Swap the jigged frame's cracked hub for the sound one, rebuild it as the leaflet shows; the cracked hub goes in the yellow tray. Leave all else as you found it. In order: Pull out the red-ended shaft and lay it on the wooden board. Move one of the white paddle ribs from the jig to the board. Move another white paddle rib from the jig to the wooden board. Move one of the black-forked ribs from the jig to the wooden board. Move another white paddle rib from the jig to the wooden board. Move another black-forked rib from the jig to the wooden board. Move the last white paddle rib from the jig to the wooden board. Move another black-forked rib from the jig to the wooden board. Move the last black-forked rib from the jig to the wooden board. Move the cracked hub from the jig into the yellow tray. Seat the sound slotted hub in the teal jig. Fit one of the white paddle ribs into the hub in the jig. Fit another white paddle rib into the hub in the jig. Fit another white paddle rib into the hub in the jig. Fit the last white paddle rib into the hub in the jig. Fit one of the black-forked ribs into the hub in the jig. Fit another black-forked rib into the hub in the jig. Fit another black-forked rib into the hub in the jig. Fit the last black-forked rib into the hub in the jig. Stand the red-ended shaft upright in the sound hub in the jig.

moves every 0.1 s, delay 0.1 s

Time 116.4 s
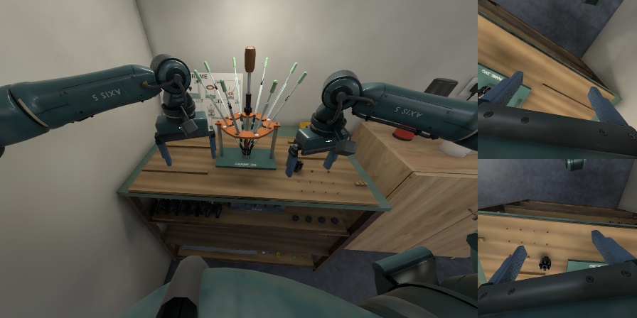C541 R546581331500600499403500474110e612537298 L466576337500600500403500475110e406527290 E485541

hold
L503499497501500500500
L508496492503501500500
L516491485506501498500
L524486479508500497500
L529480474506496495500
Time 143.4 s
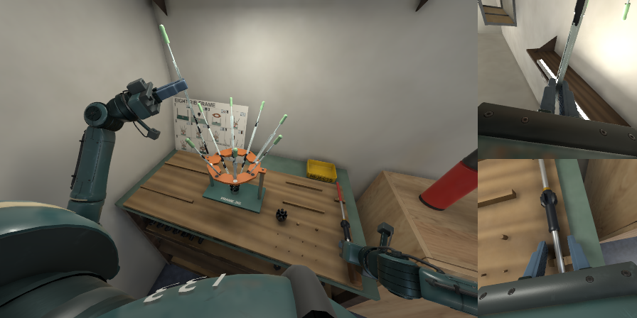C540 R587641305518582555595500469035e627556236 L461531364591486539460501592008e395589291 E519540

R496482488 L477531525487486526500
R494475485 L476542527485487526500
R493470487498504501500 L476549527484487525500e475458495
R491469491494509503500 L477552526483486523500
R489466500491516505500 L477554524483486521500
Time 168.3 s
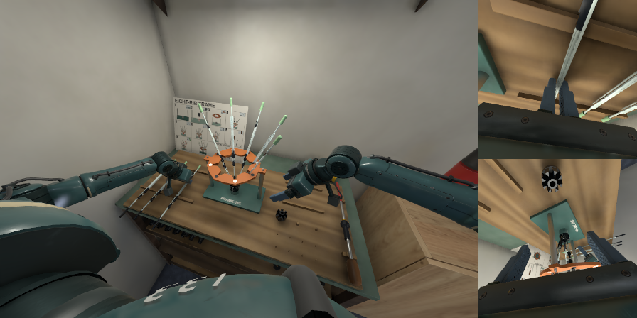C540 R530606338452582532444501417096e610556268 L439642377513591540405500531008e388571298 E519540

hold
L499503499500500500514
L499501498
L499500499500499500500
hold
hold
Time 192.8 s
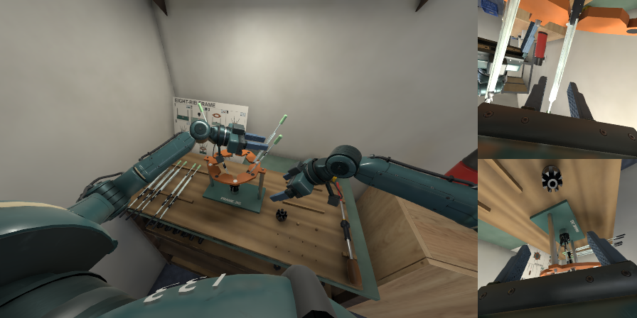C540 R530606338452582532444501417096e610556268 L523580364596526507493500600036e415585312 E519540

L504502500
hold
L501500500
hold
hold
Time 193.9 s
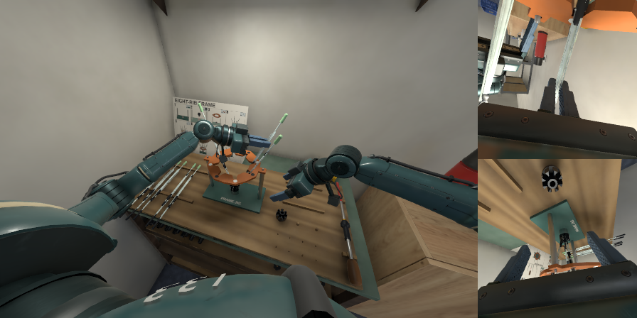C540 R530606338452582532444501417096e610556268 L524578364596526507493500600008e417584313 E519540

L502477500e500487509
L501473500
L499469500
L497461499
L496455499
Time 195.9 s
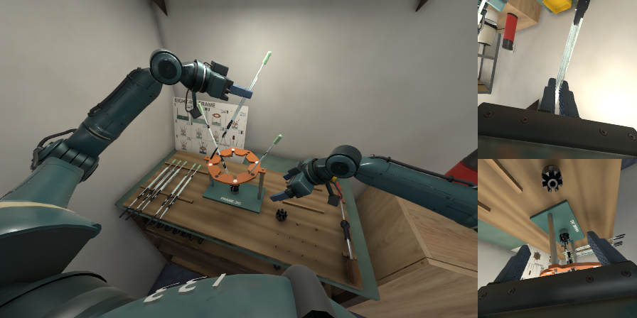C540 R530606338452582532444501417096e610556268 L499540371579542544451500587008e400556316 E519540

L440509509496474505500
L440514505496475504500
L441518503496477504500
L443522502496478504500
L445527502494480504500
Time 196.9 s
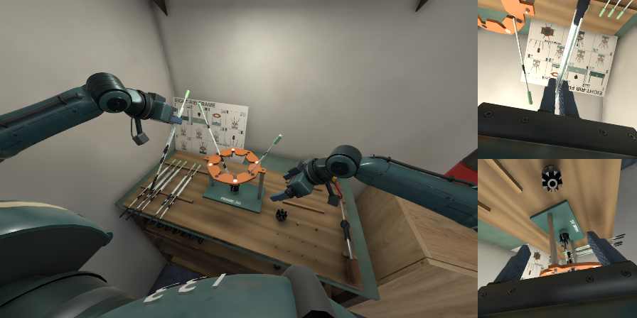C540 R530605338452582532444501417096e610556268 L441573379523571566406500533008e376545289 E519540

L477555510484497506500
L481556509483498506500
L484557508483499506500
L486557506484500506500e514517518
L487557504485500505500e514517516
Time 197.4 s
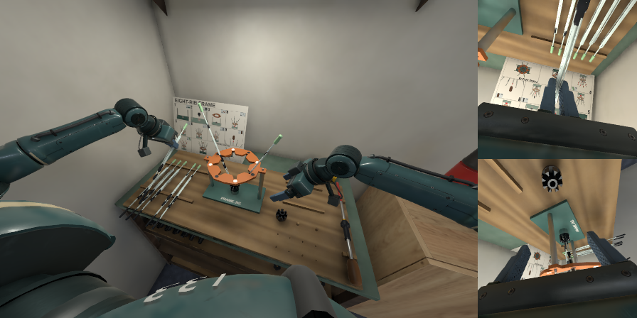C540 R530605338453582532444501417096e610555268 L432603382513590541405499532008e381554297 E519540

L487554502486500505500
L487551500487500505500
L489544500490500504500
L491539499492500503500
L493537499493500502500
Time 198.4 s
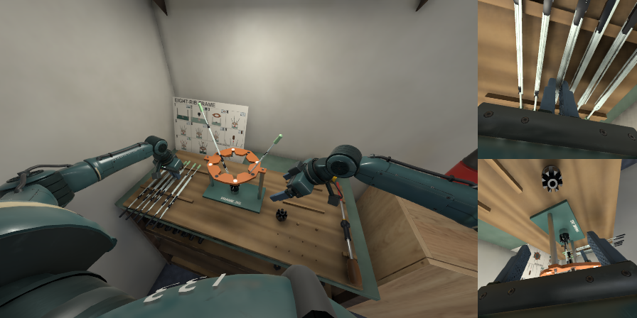C540 R530605338452582532444501417096e610555268 L425642382506598518405500532008e393569305 E519540

hold
L500503500
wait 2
L499501500500500500514
L498499500
hold
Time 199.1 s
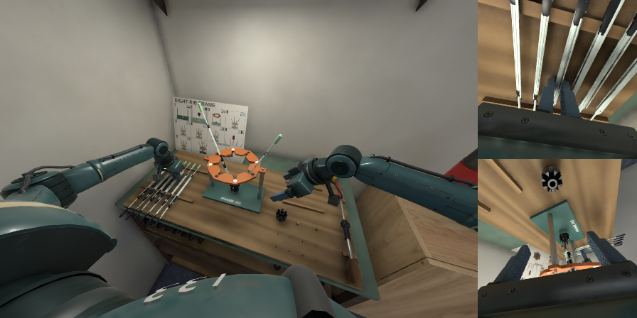C540 R530605338452582532444501417096e610555268 L425643382505598517405499532020e393569305 E519540

hold
hold
L500498501
L500494499
L500488497
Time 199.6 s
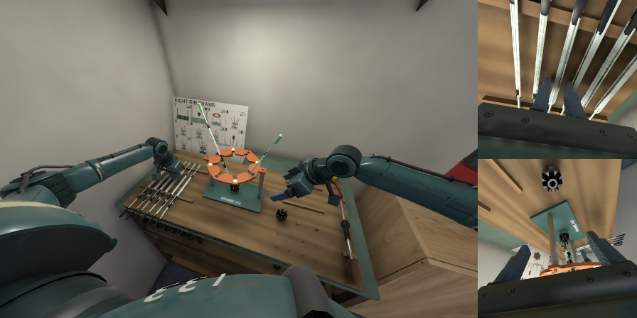C540 R530605338452582532444501417096e610555268 L425641382505598518405499532022e393569305 E519540

L500480492498498501500
L501474486496495501500
L503474478493490501500
L505476469490485502500
L508477461486480501500
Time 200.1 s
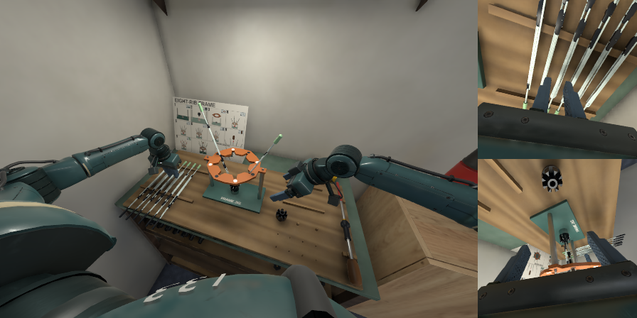C540 R530605338452582532444501417096e610555268 L426628372501600509402499518022e388563303 E519540

L511477455483476500500
L513477451481474499500e493489496
L515476450480474498500
L519475453479474496500
L523475458479475493514
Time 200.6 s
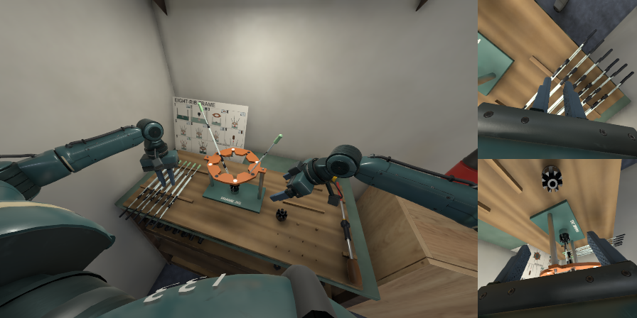C540 R530605338452582532444501417096e610555268 L433615347507597477404500472022e384558300 E519540

L528473464478476491500
L533470469478478488500
L538468477478480486500
L542467484478481484500
L546465491478482481500
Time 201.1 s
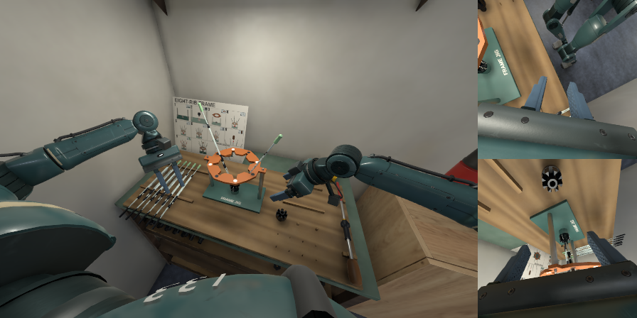C540 R530605338452582532444501417096e610555268 L452599332541577451423500436036e384558299 E519540

L549464496479484480500
L550464502482486481500
L550465507486488483500
L549467511491491487500
L547469514495493493500e524507521
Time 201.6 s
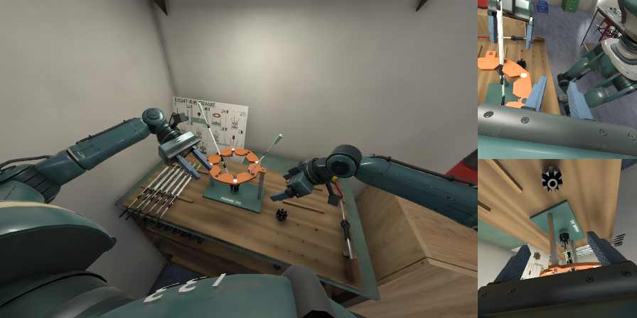C540 R530605338453582532444501417096e610555268 L479580334573543447441500419036e391565306 E519540

L545473518501497502500e533499530
L543479522508501510500e542491537
L539484525513505516500
L535488526516507520500
L530494521515506519500
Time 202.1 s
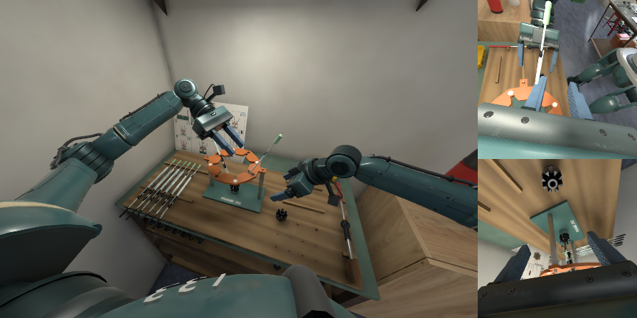C540 R530605338453582532444501417096e610555268 L501569346560564452438500422036e416558324 E519540

L525501514512505515500
L516507505507503508500
L508509499
L502506498
L501502499
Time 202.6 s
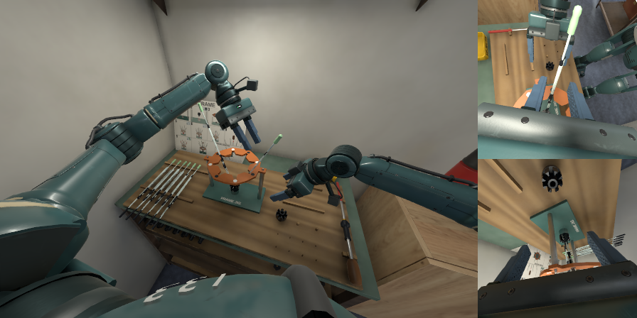C540 R530605338453582532444501417096e610555268 L509571349548577457434499425036e427554329 E519540

hold
hold
L502503498
L504507495
L507512492
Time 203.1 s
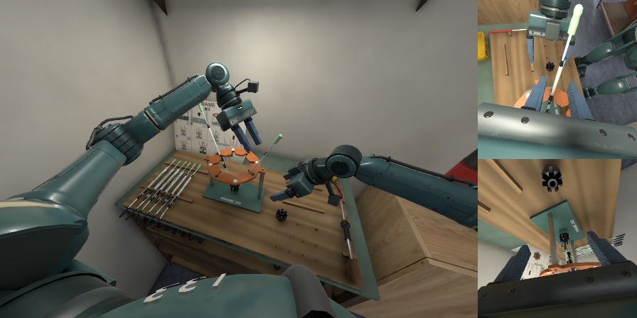C540 R530605338452582532444501417096e610555268 L510573348548577457434500425036e426555329 E519540

L510515491
L511516491
L509515491
L506510494501499500500
L504506496501499500464
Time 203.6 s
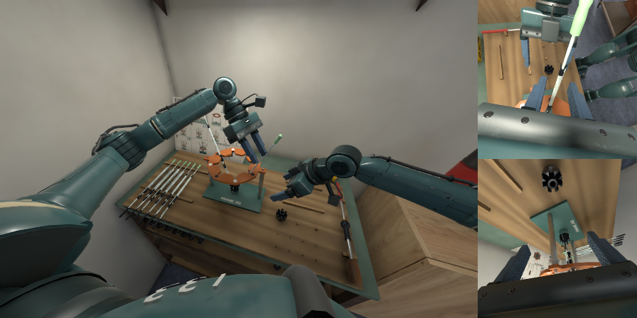C540 R530605338452582532444501417096e610555268 L515580343548577458434500425036e427559328 E519540

hold
L501501499
hold
hold
L500500500
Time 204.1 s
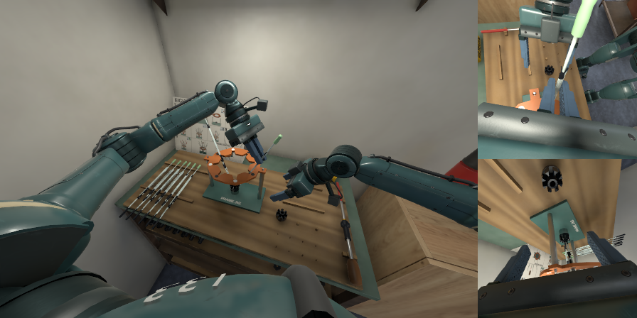C540 R530605338452582532444501417096e610555268 L515581342548577459435500424008e427560328 E519540

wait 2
L500499500
L501495499
L502488498
L502482498
L501478499
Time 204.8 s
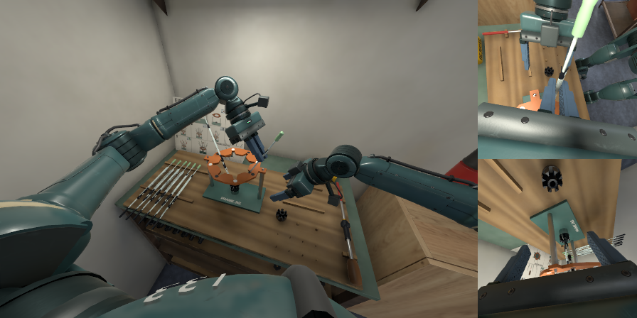C540 R530605338452582532444501417096e610555268 L516576342548577459435500424008e428558329 E519540

L501474500
L500470500
L499462500
L497456501e505475504
L496457499500497501500
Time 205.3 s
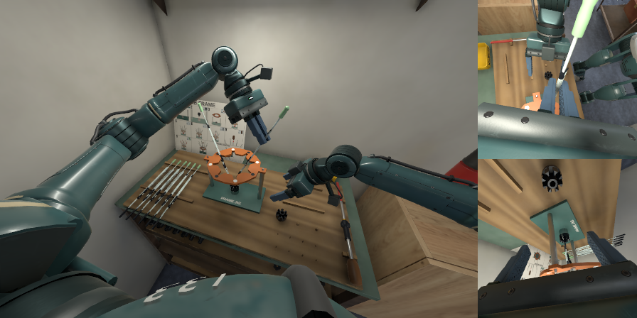C540 R530605338452582532444501417096e610555268 L516558342548577459435500424008e431548331 E519540

L496462498501493502500
L497474497502493502500
L498485498501494501500
L499494499
L499498500500499500500
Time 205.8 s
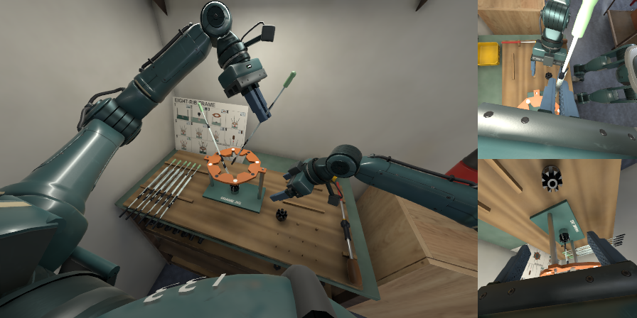C540 R530605338452582532444501417096e610555268 L514545341550579465443500418008e430541331 E519540

hold
hold
L499497499501497501500
L497493498502492503500
L493491497503484506500
L488495496504479509500
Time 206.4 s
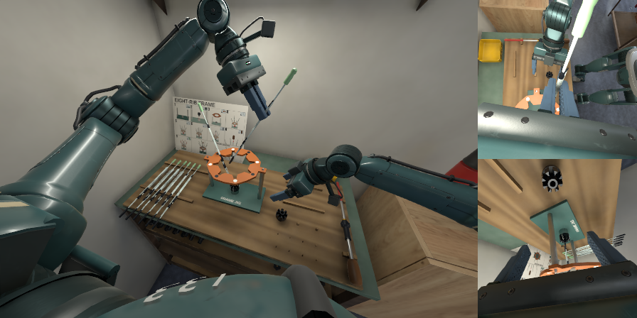C540 R530605338452582532444501417096e610555268 L513543341550582471450500413008e427538330 E519540

L478512495505483513500
L470533494505492515500
L467545491505502514500
L467549488504510512500
L468550486504515510500
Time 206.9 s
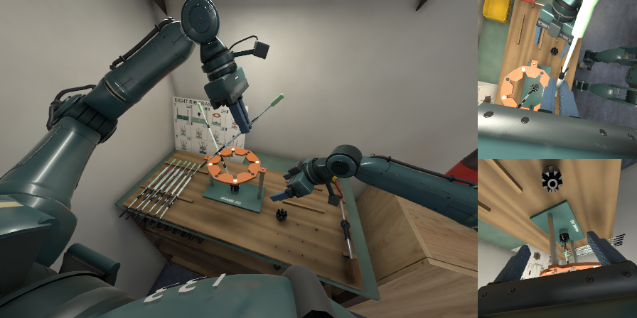C540 R530605338452582532444501417096e610555268 L499557337533594488465501406008e415541326 E519540

L469550485504517509500e476515488
L469550486505519510500e476513487
L469550488507522510500
L468551491509525510500
L468550495510527511500
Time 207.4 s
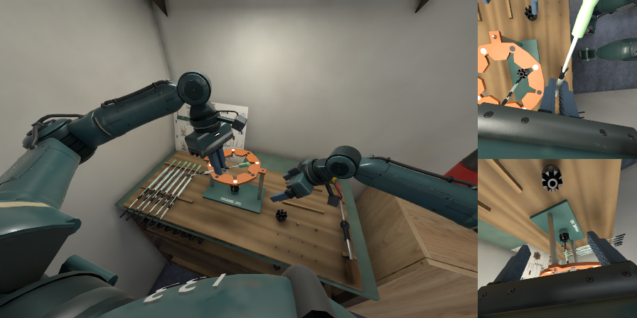C540 R530606338452582532444501417096e610556268 L482585330512599490433501425008e403551319 E519540

L467546501512529510500
L467542508513530509500
L467539517514530507500
L467536525514530505500
L467533532514528503500
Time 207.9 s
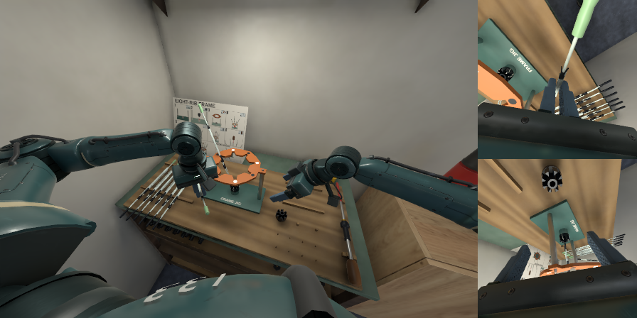C540 R530606338452582532444501417096e610556268 L464609334496599512404500472008e391554309 E519540

L468531536514526502500
L470529538513524501500
L473527538512521499500
L478524535509517498500
L483522531507513498500
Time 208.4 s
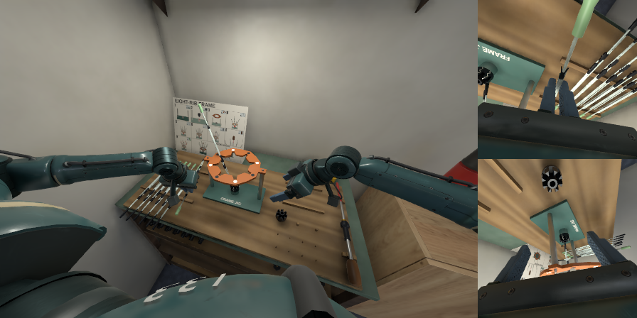C540 R530606338452582532444501417096e610556268 L448626353505594534402499517008e381553298 E519540

L487524526506510499500
L490526521505508499500
L495526512503505499500
L499524505501501499500
L500517501
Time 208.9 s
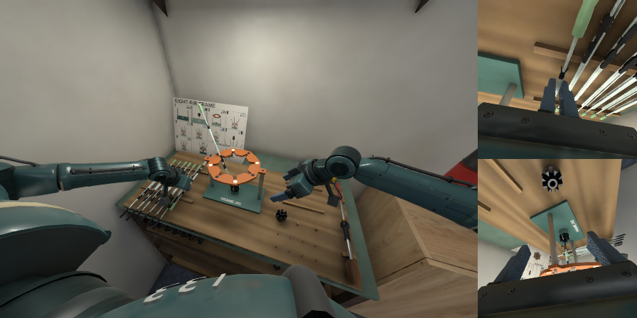C540 R530606338453582532444501417096e610556268 L442639364513591540405499533008e383557299 E519540

L500511500e503503504
L500505500e501499503
hold
hold
hold
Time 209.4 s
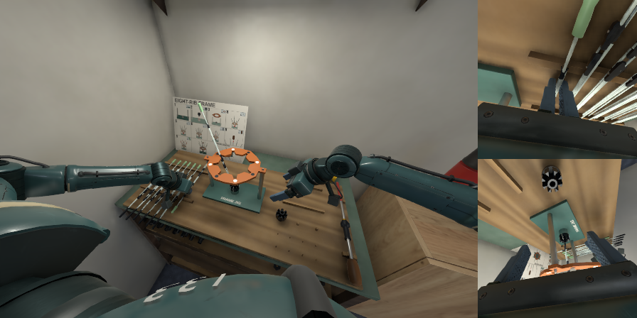C540 R530605338452582532444501417096e610555268 L442642364513591540405500532008e383556300 E519540

L499501501500500500514
L499499501
hold
hold
hold
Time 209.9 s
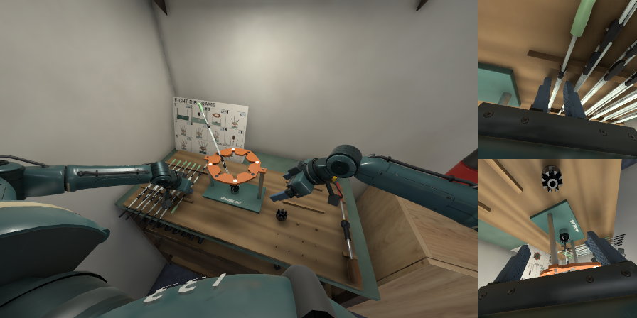C540 R530605338452582532444501417096e610555268 L442642364513591540405499532022e383556300 E519540

L499499500
L499494498
L499488495501501500500
L500478491502503500500
L502470489503506499500
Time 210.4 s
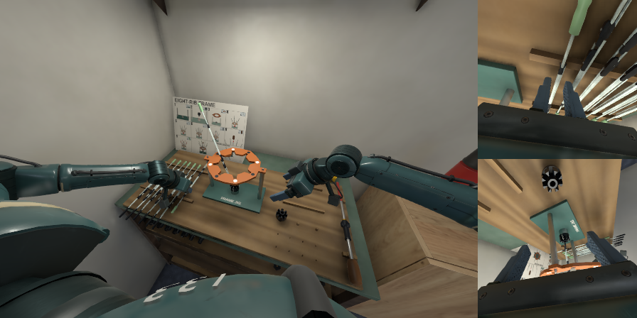C540 R530605338452582532444501417096e610555268 L442635361515590542406499535022e381553297 E519540

L508464489506511497500
L514461490509516495500
L519457490512522493500
L523453489513526491500
L526452489513527489500
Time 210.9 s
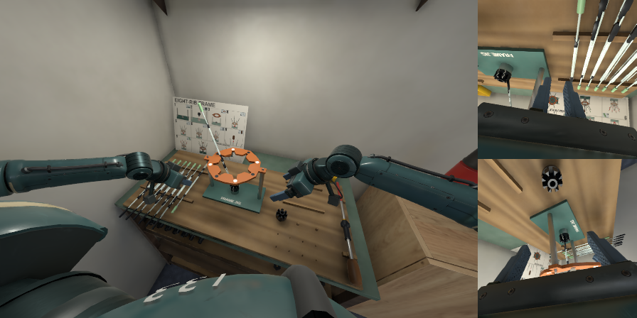C540 R530605338452582532444501417096e610555268 L451611355542577547426500567022e374544286 E519540

L527454490511527488500
L532457491510527488500
L539461492508528488514
L548466494506529489500
L554472495504529490500
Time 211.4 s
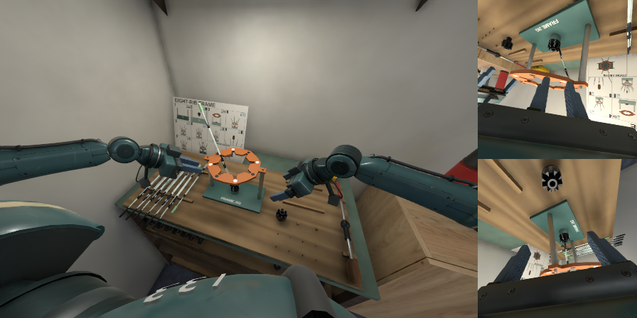C540 R530605338453582532444501417096e610555268 L469592351575560529464500593035e374543286 E519540

L557479496503527492500
L558486497501524495500e532517548
L559492500500522497500
L559495502500521498500
L557499503500519499500
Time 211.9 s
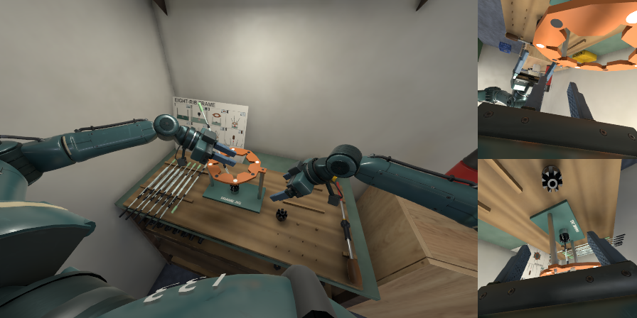C540 R530605338453582532444501417096e610555268 L501585350585552492509500600036e393553311 E519540

L556501504501518501500
L554502506502519506500e566501538
L551501509504520512500e573489534
L537499511508519518500e570478526
L520497512512517523500e561469517
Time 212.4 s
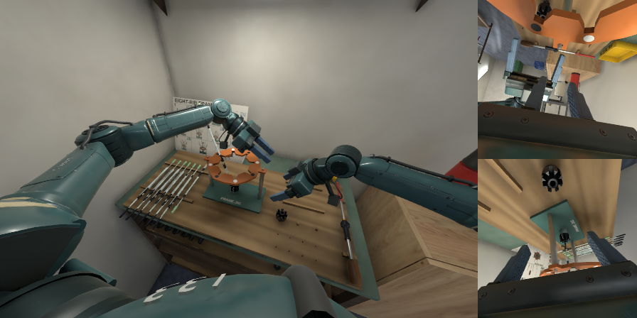C540 R530606338453582532444501417096e610556268 L529585355563569465548500588036e429552330 E519540

L499494514515513526500e543462509
L484493514518509527500e526461503
L472492514519506527500
L464490514520504528500
L459489514520503528500
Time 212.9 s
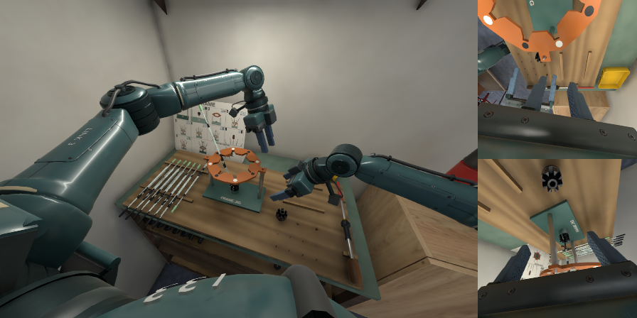C540 R530605338452582532444501417096e610555268 L519580362520597485560500580036e442532332 E519540

L456488514520503527500
L453487514521502527500e492472494
L453486514521502526500e493473494
L454486514521502526500
L456487513520501525500
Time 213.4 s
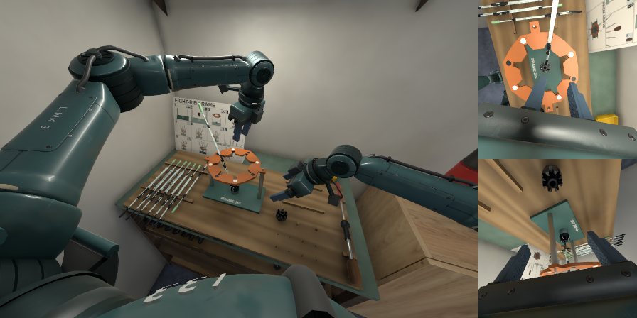C540 R530605338452582532444501417096e610556268 L494573370472593524564500577036e439519329 E519540

L459490513518501523500
L463493513516502519500
L474499511510501512500
L485506508504500505500
L494508504e499500500
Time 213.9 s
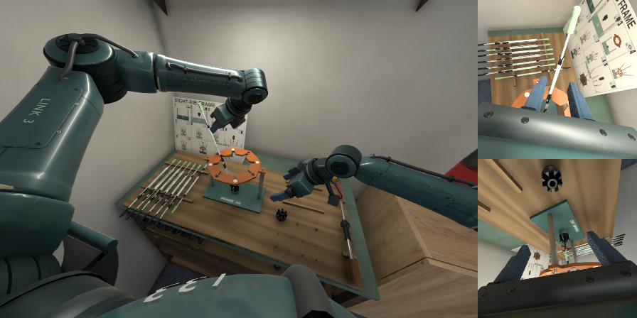C540 R530605338452582532444501417096e610556268 L478571376449573545566500575036e435516328 E519540

hold
L501500500
L500500500
hold
L499503501
L497506503
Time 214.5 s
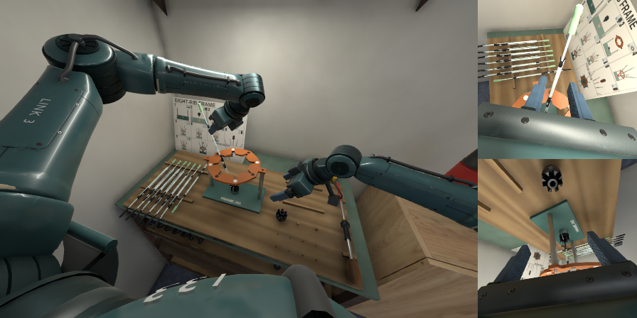C540 R530605338452582532444501417096e610556268 L477572376449573545566500575036e435516327 E519540

L493510506
L491514509
L490516509
L491515509
L493511506
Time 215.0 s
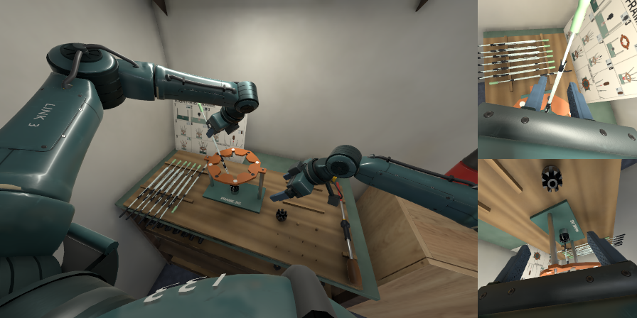C540 R530605338452582532444501417096e610556268 L473579380449573545566500575036e433520328 E519540

L496507504499500500464
L498503502
L499501501
hold
hold
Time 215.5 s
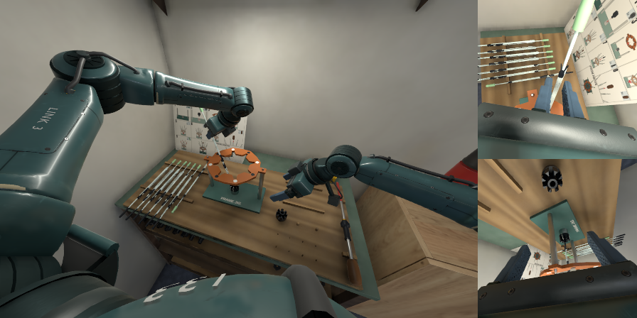C540 R530605338452582532444501417096e610556268 L471581382449573544566501575009e432521329 E519540

L500500500
hold
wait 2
L499496501
L498490502
L498483502
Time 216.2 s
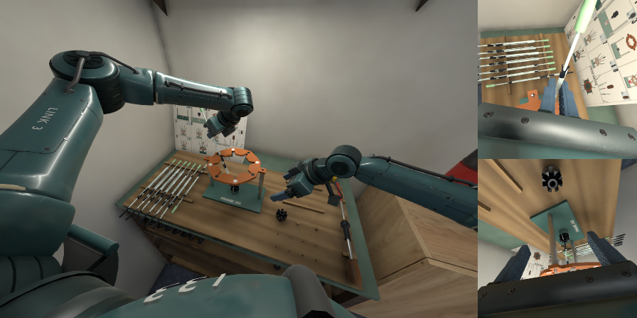C540 R530605338452582532444501417096e610556268 L471580382448573544566501575008e432520328 E519540

L499478501
L500473500
L500468500e499484494
L500462500e500481493
L501456499500500499500e500482493
